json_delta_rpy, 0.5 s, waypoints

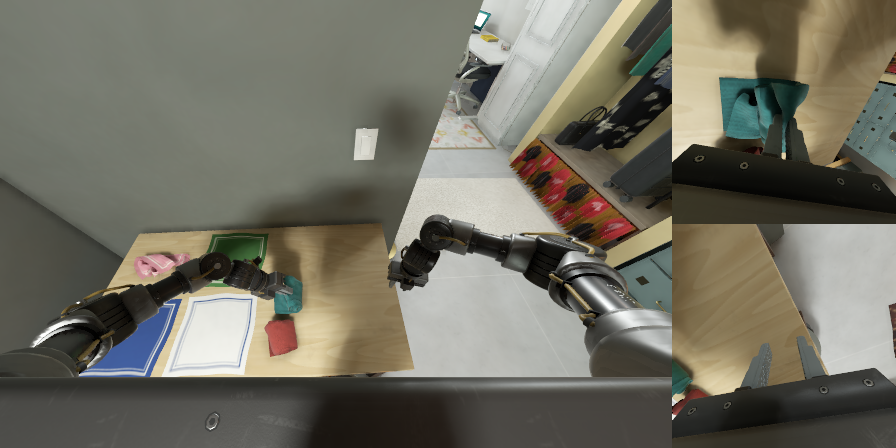R 427 -211 903, 2 7 -100, -21 -98 -7, 36. L 428 172 848, 9 -52 -85, 10 -85 52, 7. Base. Head 0 52. Camera 125 0 1632, 61 0 -79, 0 -100 0

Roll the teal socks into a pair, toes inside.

{"right": {"position": {"x": -0.1, "y": 0.0, "z": -0.1}}, "left": {"position": {"x": -7.6, "y": 37.8, "z": -27.9}, "rotation": {"roll": -13.5, "pitch": -0.8, "yaw": 5.1}, "grip": 0.05}}
